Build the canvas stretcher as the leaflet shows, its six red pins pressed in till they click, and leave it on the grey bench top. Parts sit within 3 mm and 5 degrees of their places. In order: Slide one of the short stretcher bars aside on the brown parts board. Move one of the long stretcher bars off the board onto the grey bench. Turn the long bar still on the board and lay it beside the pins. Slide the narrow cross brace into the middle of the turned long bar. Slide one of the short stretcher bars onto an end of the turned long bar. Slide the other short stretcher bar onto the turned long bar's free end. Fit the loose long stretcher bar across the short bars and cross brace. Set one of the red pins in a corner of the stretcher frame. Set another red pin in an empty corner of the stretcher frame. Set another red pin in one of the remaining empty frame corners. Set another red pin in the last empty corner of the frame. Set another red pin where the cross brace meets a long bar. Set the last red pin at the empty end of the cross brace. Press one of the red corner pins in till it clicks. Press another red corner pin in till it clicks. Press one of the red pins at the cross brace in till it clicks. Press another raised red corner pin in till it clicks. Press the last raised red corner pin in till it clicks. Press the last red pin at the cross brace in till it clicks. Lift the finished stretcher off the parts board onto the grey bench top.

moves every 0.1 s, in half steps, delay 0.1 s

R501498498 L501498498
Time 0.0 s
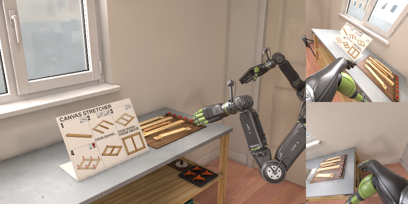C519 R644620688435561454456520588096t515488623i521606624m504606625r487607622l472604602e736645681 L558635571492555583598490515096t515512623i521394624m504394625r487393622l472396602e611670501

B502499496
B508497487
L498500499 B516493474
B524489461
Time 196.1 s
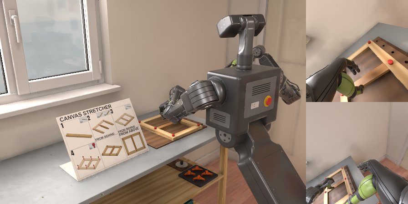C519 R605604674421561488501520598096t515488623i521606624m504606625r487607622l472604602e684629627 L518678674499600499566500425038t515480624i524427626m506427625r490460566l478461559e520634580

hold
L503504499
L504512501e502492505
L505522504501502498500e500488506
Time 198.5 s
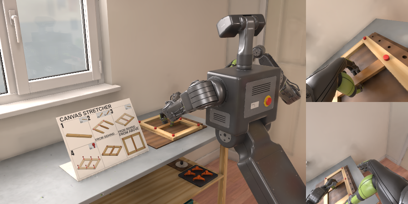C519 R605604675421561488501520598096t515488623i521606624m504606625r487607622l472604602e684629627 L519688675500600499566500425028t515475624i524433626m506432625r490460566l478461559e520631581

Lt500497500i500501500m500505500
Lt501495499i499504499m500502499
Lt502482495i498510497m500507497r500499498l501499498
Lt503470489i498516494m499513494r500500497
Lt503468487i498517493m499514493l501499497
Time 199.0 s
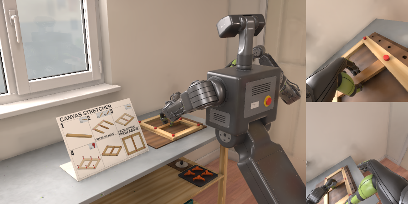C519 R605604675421561488501520598096t515488623i521606624m504606625r487607622l472604602e684629627 L519688675500600499566500425023t515473624i523435626m506435625r490459565l479461558e520631581

L501492498t503468487i498518493m499515493r500500497
L500482496m500515494r500500497l500500498
L499476497500500500500i497518494l500500498e492486505
L499478497r500500497l500500498e491482507
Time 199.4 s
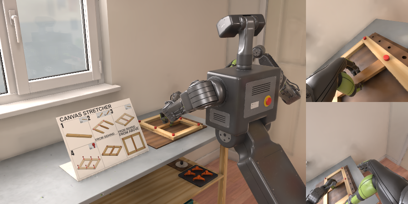C519 R605604675421561488501520598096t515488623i521606624m504606625r487607622l472604602e684629627 L519686675500600499566499425022t515472624i524435625m506435625r490460561l479460556e519631581

L501474498e489482507
L498468495r500499497l500499498e483482504
L494456493502500501500e473474503
L493444491504500501500e463464503
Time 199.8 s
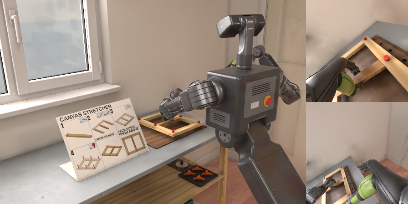C519 R605604675421561488501520598096t515488623i521606624m504606625r487607622l472604602e684629627 L518681675500600499566499425022t515472624i523435625m507435625r490459559l478459553e516628582

L490430486503500503500r500499498l500499498e454452502
L489420483505500504500e451442501
L488410481505500504500e455446496
L484406479506500507500m499516493r499499499e460456491
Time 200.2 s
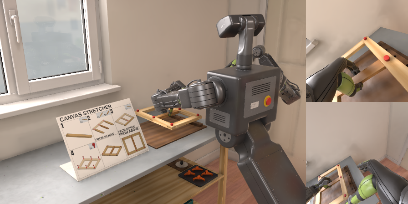C519 R605604675421561488501520598096t515488623i521606624m504606625r487607622l472604602e684629627 L516666673497600503566504425022t515472624i523435625m507435625r490458556l478458551e506619581

L483402478506500507500e465458491
L483400478506500507500e469460491
L483400477508500507500e470460489
L481402476509500505500e471460487
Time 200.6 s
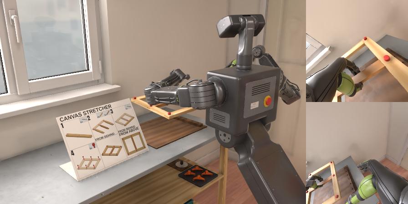C519 R605604675421561488501520598096t515488623i521606624m504606625r487607622l472604602e684629627 L513646669492599508566511425022t515472624i523435625m507435625r489458556l478458551e497610579

L478406473509500505500e471462485
L474410467508500507500e470462482
L470418461507500509500e465464474
L465420457509500510500e463470469
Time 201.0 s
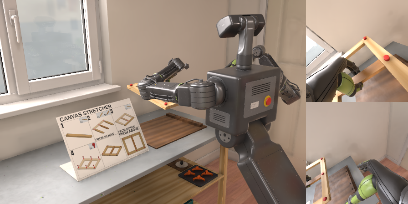C519 R605604675421561488501520598096t515488623i521606624m504606625r487607622l472604602e684629626 L508627663487598514565520426022t515472624i523435625m507435625r489458556l478458551e490601575

L461424451512500509500e460472464
L455432444512500509500e457476456
L452436441513500511500e453478448
L449442438511500511500e457484445
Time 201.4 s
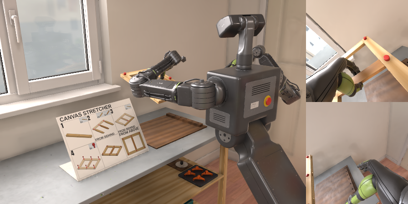C519 R605604675421561488501520598096t515488623i521606624m504606625r487607622l472604602e683629626 L499612653480595523563530428022t515472624i523435625m507435625r489458556l478458551e481595566

L446450435510500508500e456488436
L444458434508500507500e456494430
L443468431508500507500e461498428
L441476431507498505500e462500419
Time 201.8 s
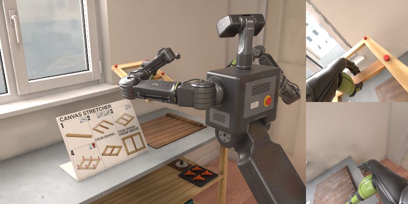C519 R605604675421561488501520598096t515488623i521606624m504606625r487607622l472604602e683629626 L487602639473592530560540431022t515472624i523435625m507435625r489458556l478458551e472593552

L438486427503498503500e465508416
L437490425503500503500e472518410
L435496424e476520405
L435496424502500501500e483510399
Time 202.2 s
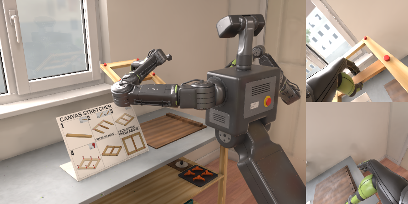C519 R605604675421561488501520598096t515488623i521606624m504606625r487607622l472604602e684629627 L473600624470590533559544433022t515472624i523436625m507435625r489458556l478458551e465595534

L437496425502500501500e490504398
L436494427503500503500e497502396
L436500427503500503500e504498393
L435498424
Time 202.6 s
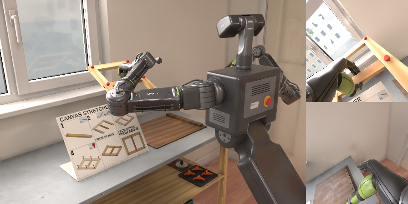C519 R605604674421561488501520598096t515488623i521606624m504606625r487607622l472604602e683629626 L459600608469589534558546433022t515472624i523436625m507435625r489458556l478458551e462597511

L435496424504500501500
L437496425
L437494425503498503500
L437494425
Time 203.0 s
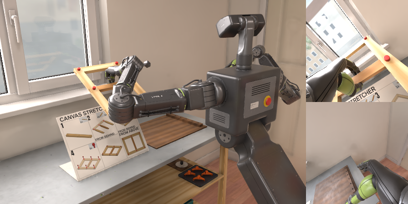C519 R605604674421561488501520598096t515488623i521606624m504606625r487607622l472604602e683629626 L445600592468587536558548434022t515472624i523436625m507435625r489458556l478458551e467595489

L436496427503500503500
L436496427
L441498431503500503500
L445496436
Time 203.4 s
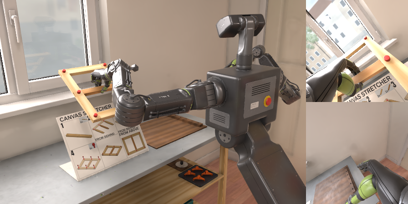C519 R605604674421561488501520598096t515488623i521606624m504606625r487607622l472604602e683629626 L431599576465586537557551435022t515472624i523436625m507435625r489458556l478458551e475592471

L454496446
L463494456502500501500t505468487i499517494r500499500
L473496469e513502482
L483498478e508504490
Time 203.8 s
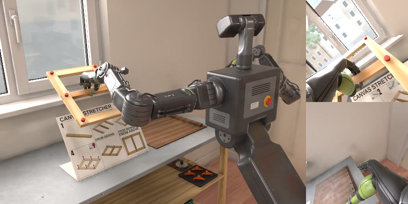C519 R605604674421561489501520598096t515488623i521606624m504606625r487607622l472604602e683629626 L422599565464585539556553436022t515472624i524436625m507435625r490457556l478458551e482588463

L492496488
L498496495
hold
hold
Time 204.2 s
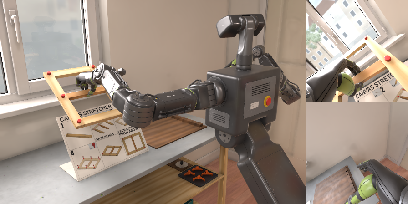C519 R605604674421561489501520598096t515488623i521606624m504606625r487607622l472604602e683629626 L420599562464585539556553436022t515473624i525436625m507435625r490457556l478458551e483589462

hold
hold
hold
L503496503
L504496506
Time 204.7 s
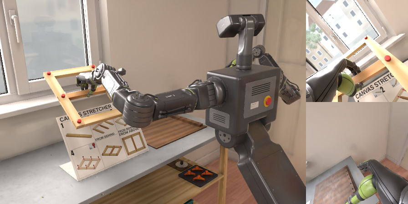C519 R605604674421561489501520598096t515488623i521606624m504606625r487607622l472604602e683629626 L420599562464585539556553436022t515473624i525436625m507435625r490457556l478458551e483589462

hold
hold
hold
hold
B500501500
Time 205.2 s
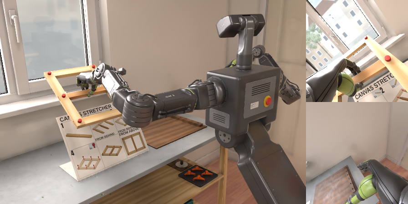C519 R605604674421561489501520598096t515488623i521606624m504606625r487607622l472604602e683629626 L420599563464585539556553436022t515473624i525436625m507435625r490457556l478458551e482589462

B500503500
B499504500
L501498498502500501500 B499506500
B499507500
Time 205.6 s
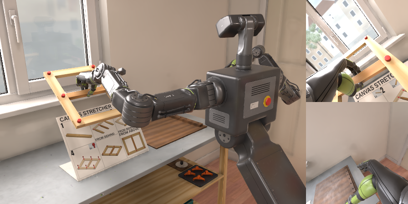C519 R604604674421561488501520598096t515488623i521606624m504606625r487607622l472604602e683629626 L420599563464585539556553436022t515473624i525436625m507435625r490457556l478458551e482589462

B499508500
B499509500
B499510500
B499510500
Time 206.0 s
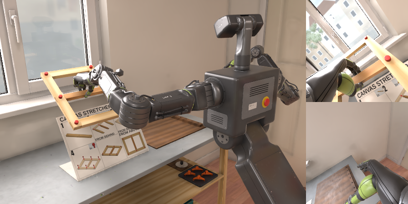C519 R601604671421561489501520598096t515488623i521606624m504606625r487607622l472604602e679629623 L417599560464585539556553436022t515473624i525436625m507435625r490457556l478458551e479589458

L501496498 B499510500
B499510500
B499510500
B499510500
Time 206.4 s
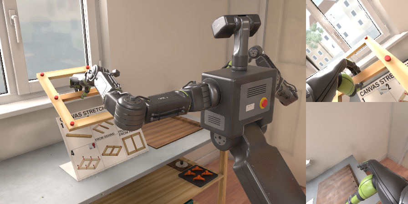C519 R598604668421561489501520598096t515488623i521606624m504606625r487607622l472604602e677629621 L414599557464585539556553436022t515473624i525436625m507435625r490457556l478458551e476589456

B499509500
B499508500
Lt505468487 B499507500
B499506500
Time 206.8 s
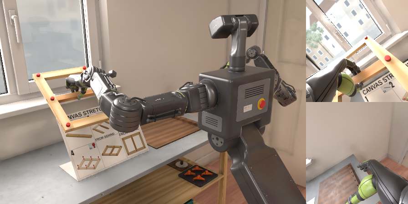C519 R595604666421561489501520598096t515488623i521606624m504606625r487607622l472604602e674629618 L410599554464585539556553436022t515473624i525436625m507435625r490457556l478458551e473589453

B500504500
B500503500
hold
hold
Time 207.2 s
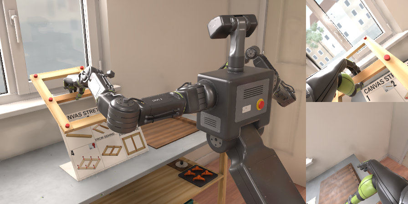C519 R593604664421561489501520598096t515488623i521606624m504606625r487607622l472604602e672629617 L409599553464585539556553437022t516473624i525436625m507436625r490457556l478458551e472589452

hold
hold
B500501500
B500502500
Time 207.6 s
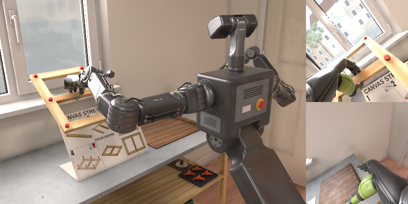C519 R593604664421561489501520598096t515488623i521606624m504606625r487607622l472604602e672629617 L409599553464585539556553436022t516473624i525436625m507436625r490457556l478458551e472589452

B500502500
B499502500
B499503500
B500503500
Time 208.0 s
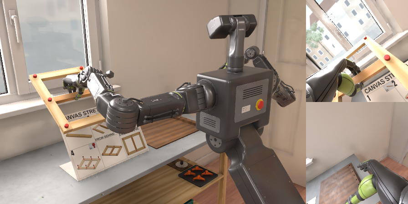C519 R593604664421561489501520598096t515488623i521606624m504606625r487607622l472604602e672629616 L408599553464585539556553436022t516473624i525436625m507436625r490457556l478458551e471589451

B500503500
B500504500
B499504500
B499504500
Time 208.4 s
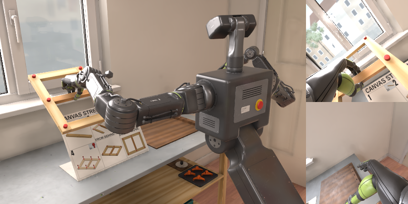C519 R592604663421561489501520598096t515488623i521606624m504606625r487607622l472604602e671629615 L407599552464585539556553436022t516473624i525436625m507436625r490457556l478458551e470589450

B499504500
B500505500
B500505500
B500505500
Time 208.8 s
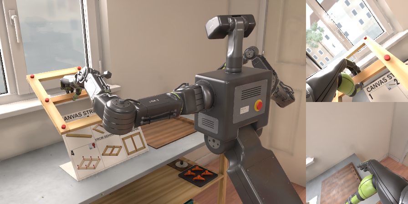C519 R591604661421561489501520598096t515488623i521606624m504606625r487607622l472604602e669629614 L406599550464585539556553436022t516473624i525436625m507436625r490457556l478458551e468589449

B499505500
B499505500
B499505500
B500505500
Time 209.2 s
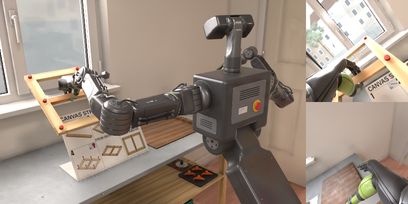C519 R589604660421561489501520598096t515488623i521606624m504606625r487607622l472604602e668629612 L404599549464585539556553436022t516473624i525436625m507436625r490457556l478458551e467589448

B500505500
B499505500
B499506501
B499506501
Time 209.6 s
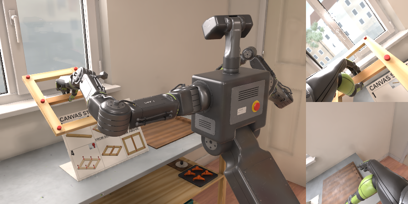C519 R587604659421561488501520598096t515488623i521606624m504606625r487607622l472604602e665629611 L402599547464585539556553436022t516473624i525436625m507436625r490457556l478458551e465589446

B500506500
B500505499
B499505500
B499505500
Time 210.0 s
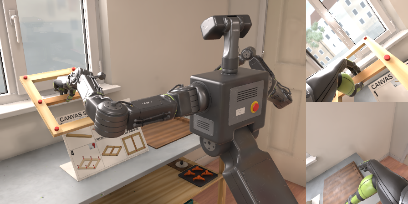C519 R585604657421561489501520598096t515488623i521606624m504606625r487607622l472604602e664629609 L401599546464585539556553437022t516473624i525436625m507436625r490457556l478458551e463589445

B499505500
B500505500
B500505500
B500504500
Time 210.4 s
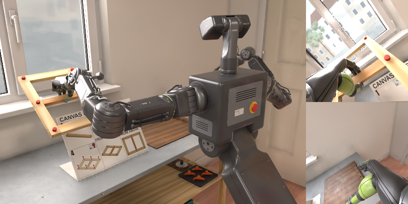C519 R584604655421561488501520598096t515488623i521606624m504606625r487607622l472604602e662629608 L399599544464585539556553437022t516473624i525436625m507436625r490457556l478458551e462589443

B499504500
B499504500
B499504500
B500503500
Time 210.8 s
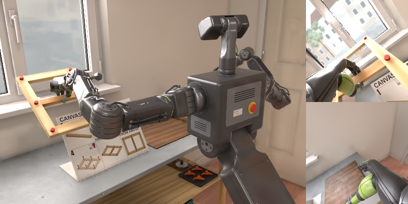C519 R582604654421561488501520598096t515488623i521606624m504606625r487607622l472604602e661629607 L398599543464585539556553436022t516473624i525436625m507436625r490457556l478458551e460589442

B500503500
B500503500
B500503500
hold
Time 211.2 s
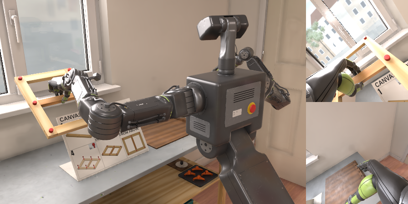C519 R581604654421561488501520598096t515488623i521606624m504606625r487607622l472604602e660629606 L397599542464585539556553436022t516473624i525436625m507436625r490457556l478458551e459589441

B499502500
hold
hold
hold
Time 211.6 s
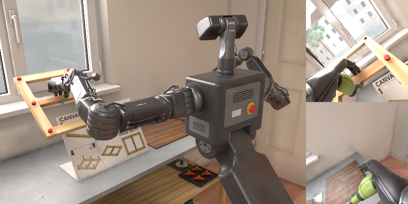C519 R580604653421561488501520598096t515488623i521606624m504606625r487607622l472604602e659629605 L396599541464585539556553437022t516473624i525436625m507436625r490457556l478458551e459589440

B500501500
B500505500
B499511500
B498515500
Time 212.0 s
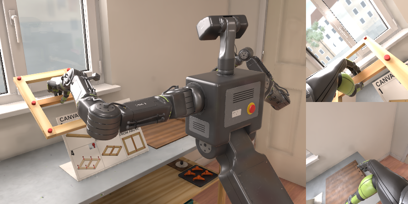C519 R580604652421561488501520598096t515488623i521606624m504606625r487607622l472604602e658629604 L396599541464585539556553436022t516473624i525436625m507436625r490457556l478458551e457589439

B499510500
hold
hold
hold
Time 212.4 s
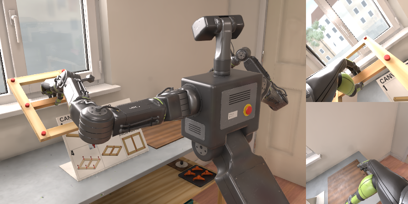C519 R576603648422561489501519598096t515488623i521606624m504606625r487607622l472604602e656629602 L391600537464585539556553437022t516473624i525436625m507436625r490457556l478458551e455589437

hold
L497498497
hold
hold
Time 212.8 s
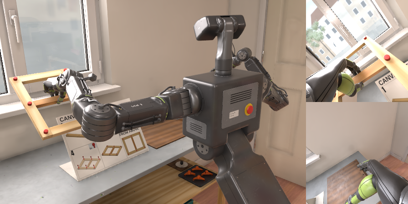C519 R577604650421561488501520598096t515488623i521606624m504606625r487607622l472604602e656629602 L393599539464585539556553437022t516473624i525436625m507436625r490457556l478458551e455589438

hold
hold
hold
hold
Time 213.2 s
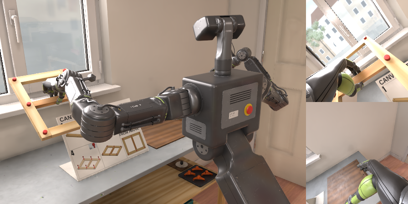C519 R577604650421561488501520598096t515488623i521606624m504606625r487607622l472604602e656629602 L392599539464585539556553437022t516473624i525436625m507436625r490457556l478458551e455589437

hold
L496496494
L490496488498500499500
L481496478497500497500
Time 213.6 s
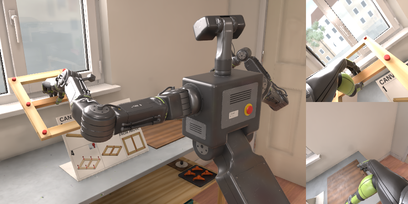C519 R577604650421561488501520598096t515488623i521606624m504606625r487607622l472604602e656629602 L392599538464585539556553436022t516473624i525436625m507436625r490457556l478458551e455589437

L473494470495500496500
L462494460493500495500
L454494453493500495500
L448494446493500495500
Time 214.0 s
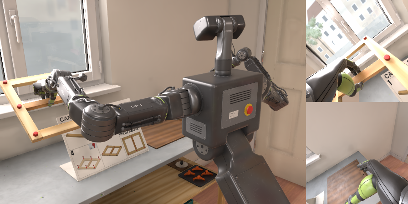C519 R577604650421561488501520598096t515488623i521606624m504606625r487607622l472604602e656629602 L385599530467588535558548434022t516473624i525436625m507436625r490457556l478458551e456588437

L448496446492500493500
L451502449490500492500
L455512455490500492500
L461524462488500491500
